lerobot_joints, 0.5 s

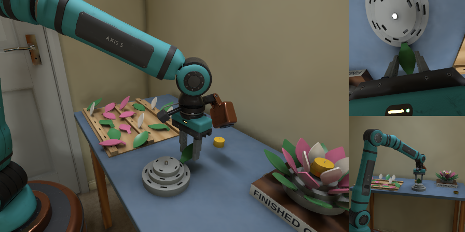R joints 41 8 106 0 65 -44, 553 -423 55, 1 -1 -100, -5 100 -1, 41. Camera 204 -792 406, 56 71 -42, 79 -61 2
{"j1.pos": 40.6, "j2.pos": 7.7, "j3.pos": 106.3, "j4.pos": 0.1, "j5.pos": 65.1, "j6.pos": -43.6, "grip.pos": 37}

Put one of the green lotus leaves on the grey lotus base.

{"j1.pos": 40.7, "j2.pos": 7.8, "j3.pos": 107.0, "j4.pos": 0.1, "j5.pos": 64.3, "j6.pos": -43.6, "grip.pos": 52}
